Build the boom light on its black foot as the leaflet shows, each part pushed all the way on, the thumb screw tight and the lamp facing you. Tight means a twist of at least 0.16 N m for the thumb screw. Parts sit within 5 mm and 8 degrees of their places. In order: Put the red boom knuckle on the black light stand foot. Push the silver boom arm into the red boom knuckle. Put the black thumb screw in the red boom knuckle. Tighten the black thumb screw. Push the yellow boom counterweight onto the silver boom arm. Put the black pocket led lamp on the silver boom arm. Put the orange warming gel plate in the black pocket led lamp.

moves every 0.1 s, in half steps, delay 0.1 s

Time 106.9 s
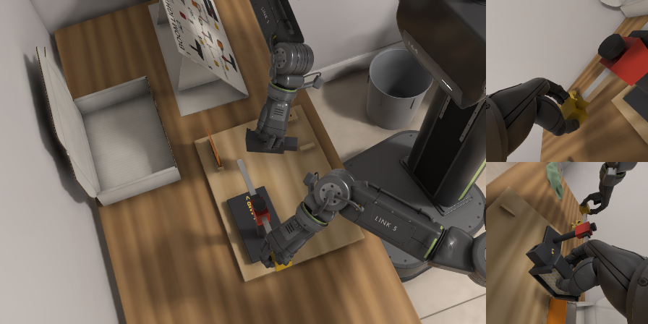C562 R493781408467594505487500401021t512522604i519555605m504555605r492535547l482535543e492725501 L500777336493595470590519538029t512483604i520442605m505441605r492464547l481465542e592740324

R447482528501578502500e494484473 Le500500500
R444482527501578502500e495462466 Lt503477493i498510497
R439482525501578502500e496438456
R433478524503578501500e500420447
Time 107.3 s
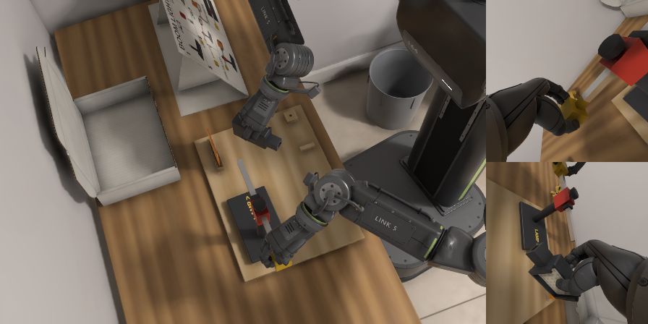C562 R485778413472594518447500415021t512522604i519555605m504555605r492535547l482535543e492723499 L500777336493595470590519538029t513483604i520442605m505441605r492464547l481465542e592740324

R425478517503580501500e504414434
R422476505503578501500e508418420
R438478480501568502500e511432402
R460482458501556502500e514448394
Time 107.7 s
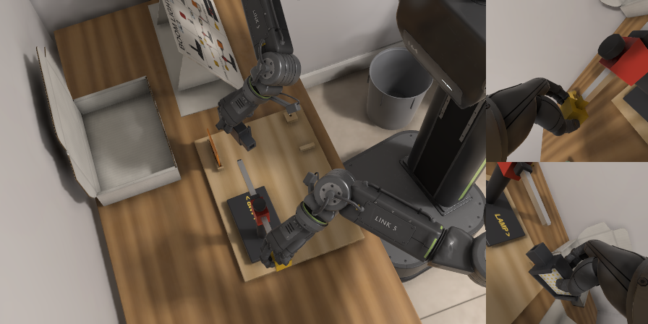C562 R473776416482594528417501445021t512522604i519555605m504555605r492535547l482535543e492711490 L500777336493595470590519538029t513483604i520442605m505441605r492464547l481465542e592740324

R484486459501536502500e513466413
hold
hold
hold
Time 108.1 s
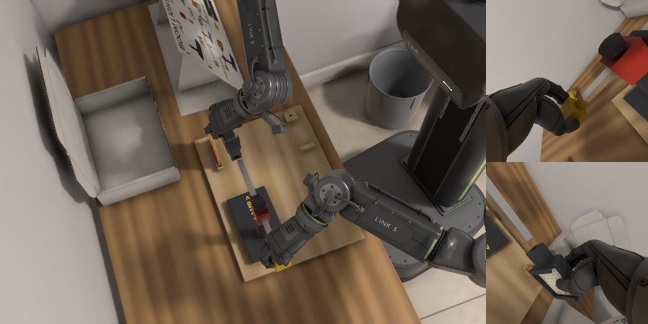C562 R470774410488594532407501462021t512522604i519555605m504555605r492535547l482535543e494704477 L500777336493595470590519538029t513483604i520442605m505441605r492464547l481465542e592740324

R501498502
hold
hold
R506500499495500498500
R510500497492500498500e502494499
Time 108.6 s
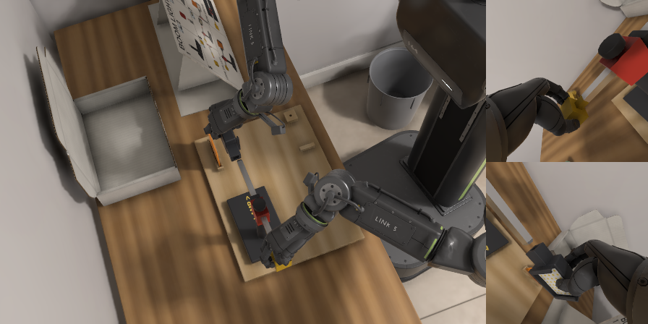C562 R470774410488594532407501463021t512522604i519555605m504555605r492535547l482535543e494704476 L500777336493595470590519538029t513483604i519442605m505441605r492464547l481465542e592740324

R513500490492500498500e504490491 Lt501478494i499510498
R513498486e509482479
R516498475e513476463
R515496466e517474452
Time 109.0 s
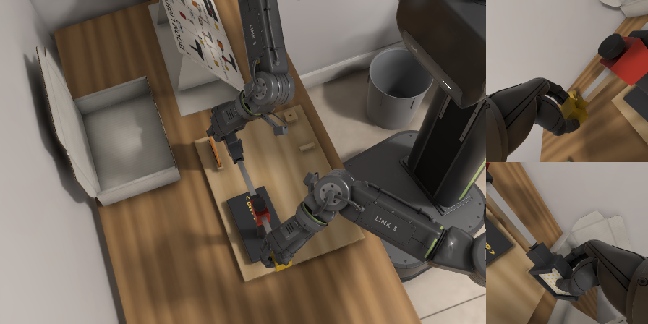C562 R471774408489595528407500462021t512522604i519555605m504555605r492535547l482535543e495702475 L500777336493595470590519538029t513483604i520441605m505441605r492464547l481465542e592740324

R517496461e521474443
R517496461e523474443
R515498473e518482458
R510496485e511490475
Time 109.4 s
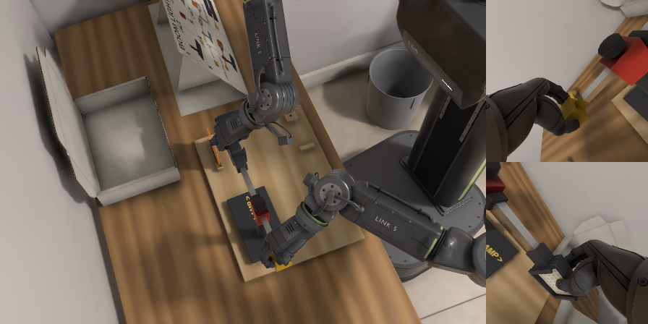C562 R474774402489595528407500463021t512522604i519555605m504555605r492535547l482535543e498698468 L500777336493595470590519538029t512483604i520442605m505441605r492464547l481465542e592740324

Re505498488
hold
R503498498499500498500
hold
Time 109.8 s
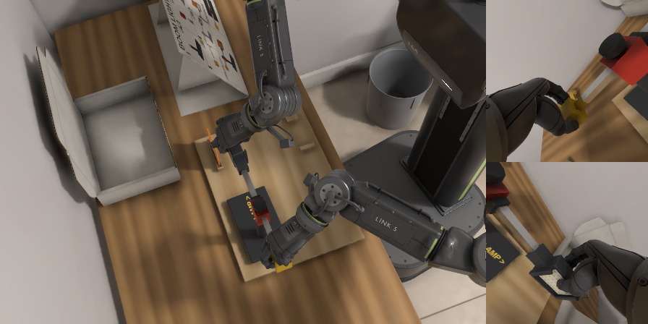C562 R474774401489595528407500463021t511522604i519555605m504555605r492535547l482535543e499696465 L500777336493595470590519539029t511483604i519442605m505441605r492464547l481465542e592740324

hold
Rt503516495i500491497m501493497
Rt501505499i500497499m500498499 Lt503481495i500507498m500509497
Rt500499500i500501500m500501500 Lt503483496m500508497
Rt500499500 Lt503484497i500506499m500507498
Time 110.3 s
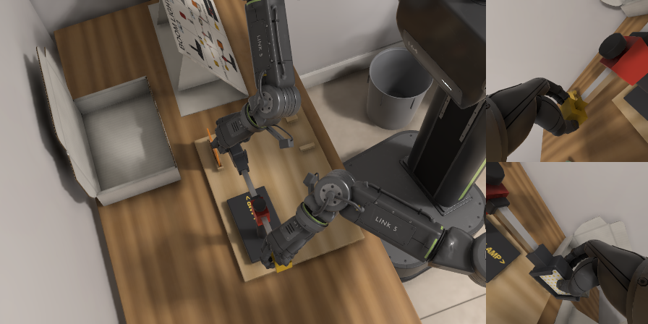C562 R474774401490595528407501463022t510521604i519556605m505556605r492535547l482535543e499696465 L500777336493595470590519539030t511483604i520442605m505441605r492464547l481465542e592740324

R503498501t501499500i500502500m500502500 Lt503485497
Rt501498500i500502500m500502500 Lt503486497i499505499
Rt501495500i500506500m500506500r500500501l500499501 Lm500506498
Rt501496500m500505500r500498503
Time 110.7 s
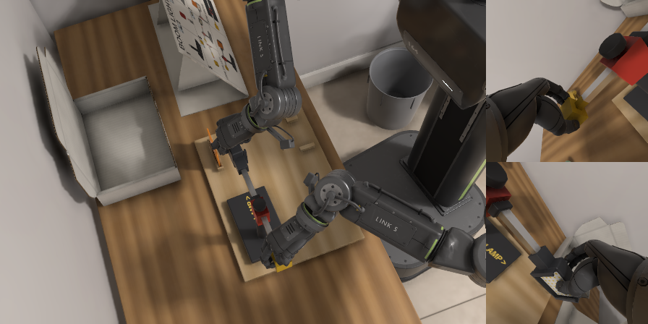C562 R474774400489595528407501463027t511519604i519558606m504559605r492535547l482535543e499696465 L500777336493595470590519538030t512484604i520441606m505441606r492464547l481465542e592740324

Rt501497500r500499505l500499503 Lt501487497
Rt501499500m501501500r500499503
R501494502t501504500i501496499m501498500r500500506l501499506
R504472495t501505500i501494499m501496500
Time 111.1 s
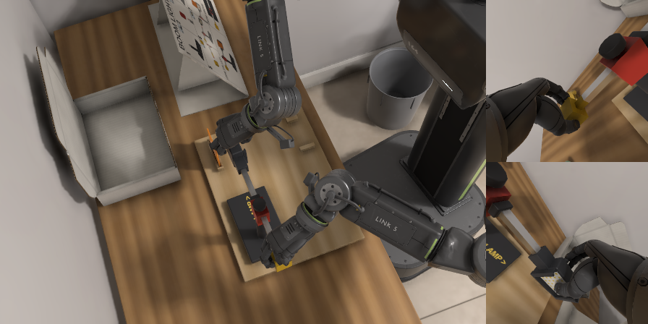C562 R474774400490595528407501463035t512515604i519563606m505563605r492534551l482534546e499696465 L500777336493595470590519538030t512484604i520441605m505440605r492464547l481465542e592740324

R512442493497500499500i500495500m500496500
R535418517489500497500t500504500i500497500m500495500l500500501e518442536
R554410555480502493500t500501500i500501500m500499500e522422580 L502498503
R552426601468502488500t501506499i500498499m500498499r500500499l500500499e513438642
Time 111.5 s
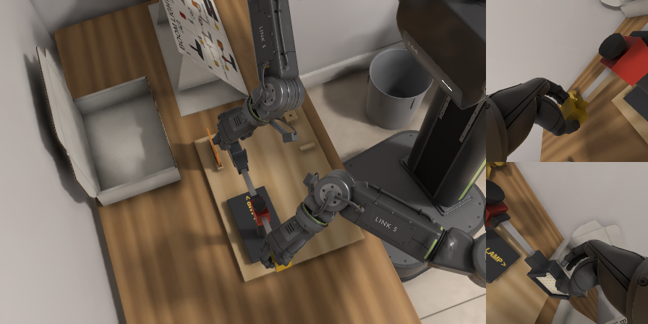C562 R477766400490596525407500463024t512521604i520557605m505558605r492534556l482533550e500693467 L500777336493595470590519538030t512484604i520441605m505441605r492464547l481465542e592740324

R532454635461502483500t500499500i500501500m500501500r499500500l500500501e499488695
R485500637454502480500t500502500i500499500m500498500l500500499e485556715
R438542618451502477500t500506499i499497500m500496499r500500498l500500498e479618704
R401580581449502478500t501510497i499495499m500494498e482638657
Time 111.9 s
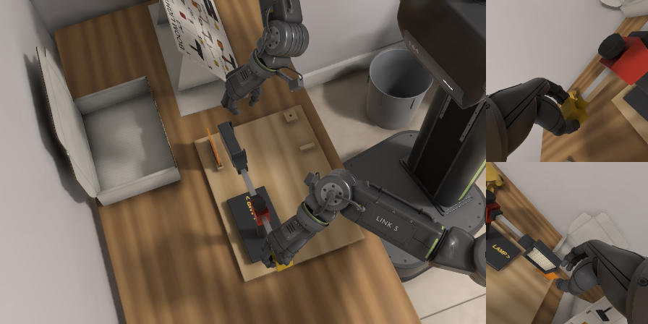C562 R480759418498600504407500463021t513523604i520557605m505557605r491534555l482533550e501687493 L500777337493595470590519538030t512484604i520441605m505441605r492464547l481465542e592740324

R383606549450504480500t500499501i500501501m500501501r500500501l500500501e485648609
R392626519454504484500t500495502i501502501r500500502
R409636498460504486500
R442634482469502490500m500501500
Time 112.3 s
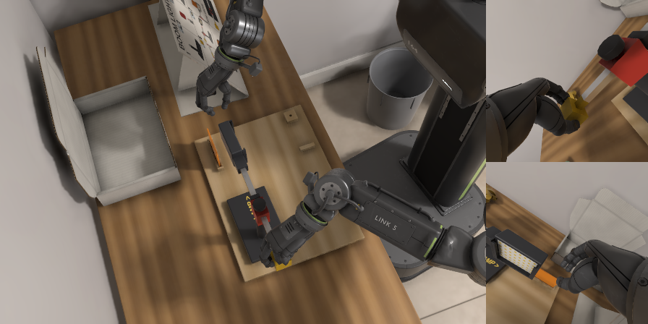C562 R463776424510597478407501464019t513524604i520556605m505556605r492534555l482533550e498709513 L499777337493595470590519538030t512484604i520441605m505441605r492464547l481465542e592740324

R472618474478502494500
R494582478t500499500
hold
hold
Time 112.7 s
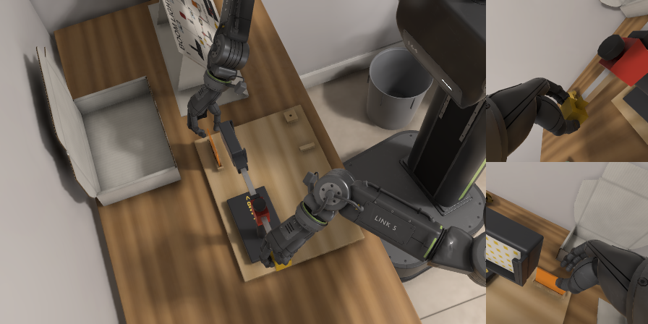C562 R458793421513593467406501465021t513523605i520556605m505556605r492534556l482533550e495721511 L499777337493595470590519538030t512484604i520441605m505441605r492464547l481465542e592740324

R503504498
hold
R502500499
R502502499t500501500i500499500m500498500
R503514494t500505499i499497500r500500499
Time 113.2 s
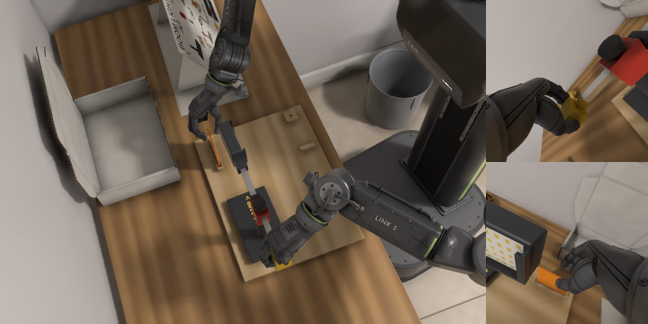C562 R458794420513593466406501465021t513522605i520556605m505556605r492534556l482533550e495723510 L500777337493595470590519538030t512484604i520441605m505441605r492464547l481465542e592740324

R506528490498500501500t500503500i500497500r500500499e494512481
R507538487t500505500i500495500m500495500r499500500
R506540485499500503500i500495500r500500501
R504530491t500505500i500494500m500495500
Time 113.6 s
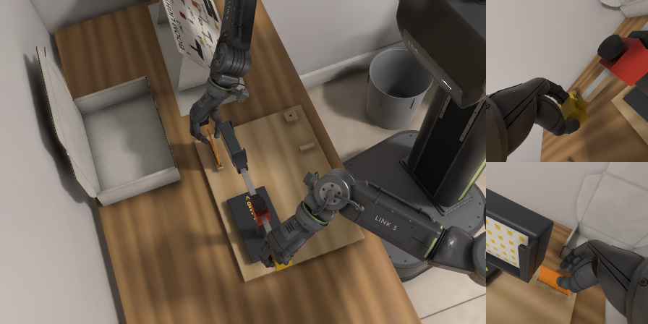C562 R458798419513593466406500465014t513526605i520553605m505554605r492534555l482533550e494725508 L500777337493595470590519538030t512484604i520441605m505441605r492464547l481465542e592740324

Rt500505500i500494500m500495500
R502506499t500505500i500494500m500495500
Rt500505500i500494500m500495500
Rt500502500i500498500m500495500
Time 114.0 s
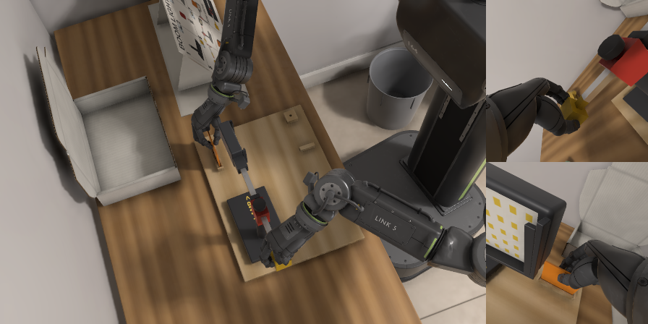C562 R459802418512593466406499465002t513532605i520546606m505547605r492534556l482533550e494727506 L500777337493595470590519538030t512484604i520441605m505441605r492464547l481465542e592740324

Rt500504498i499497498m500499499r500500499 L503498501
Rt501509496i498495498m500498498r500500498l500500499 Lt500488498i500505499
Rt501514494i498494497m499497497r500500497l501500498
Rm499496498
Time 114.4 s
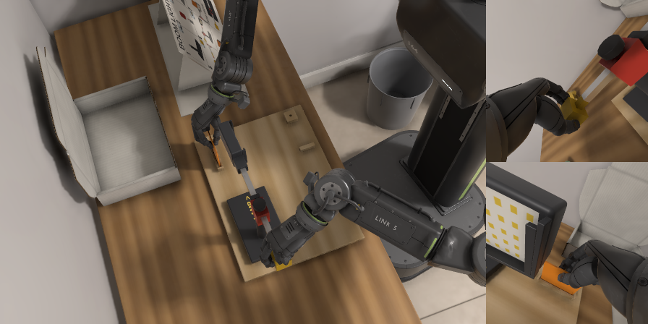C562 R458802418512593466406499465000t513532604i520544606m506545605r492534555l482533550e494727506 L500777337493595470590519538030t512484604i520441605m505441605r492464547l481465542e592740324

Rt501511496i498493497r500500498l501501498
R503494501r500500498l501500498
R503478501r500500498l500500498
R504456503
